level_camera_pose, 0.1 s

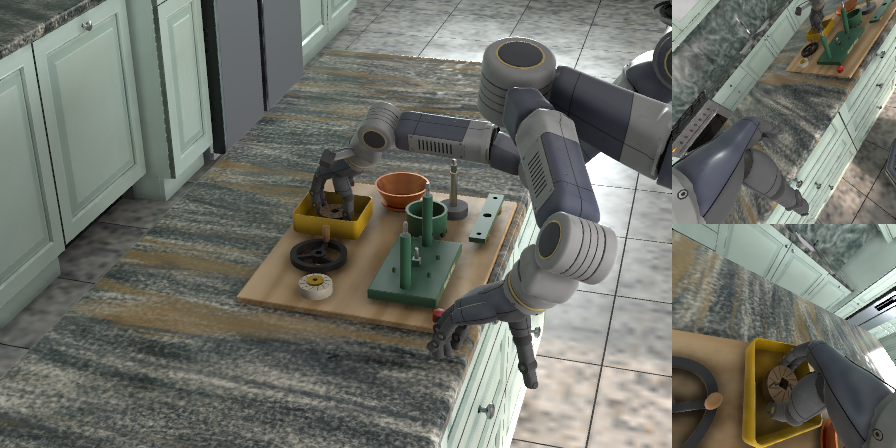R -28 948 1814, 0 100 0, -66 0 75, 51, tips 15 14 125, 24 80 125, 7 81 125, -10 42 56, -22 42 51. L 171 781 1089, 0 100 -1, 73 0 -68, 96, tips 15 12 123, 21 -105 124, 4 -106 125, -13 -107 122, -28 -104 102. Base. Camera 1865, -1 47 88, 100 3 0
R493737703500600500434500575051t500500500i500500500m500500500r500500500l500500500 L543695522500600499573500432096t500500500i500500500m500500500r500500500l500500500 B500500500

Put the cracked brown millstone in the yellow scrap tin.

R493738703500600500434500575038t500499500i500501500m500501500l501499501 L543695522500600500573500432096
